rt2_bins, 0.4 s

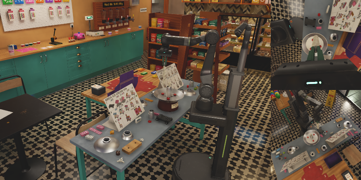R 433 -62 499, 1 1 -100, 100 -9 1, 9. Base. Camera 130 1826 1093, 26 -87 -41, -96 -29 0

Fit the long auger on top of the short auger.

0 107 46 131 129 129 126 255 128 128 128
